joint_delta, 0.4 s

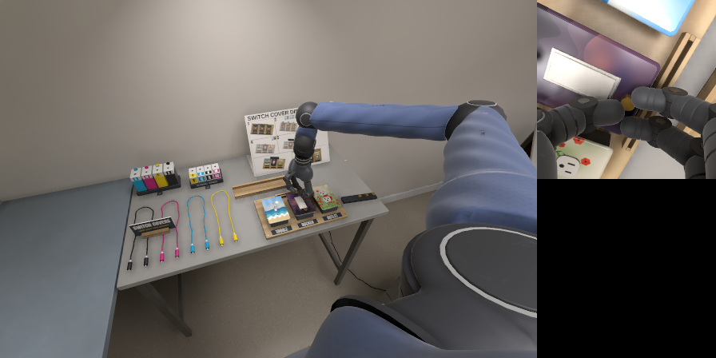R joints 69 70 -82 108 -81 -10 120, 632 -516 919, 1 0 -100, 99 11 1, 0, tips 0 -13 159, 15 14 160, -15 5 158. Torso joints 817. Base. Head -32 43. Camera 126 -54 1638, 62 -38 -69, -53 -85 0

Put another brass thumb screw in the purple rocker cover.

R520504473507511503883499t500503498i500493497m500500500 B500500500
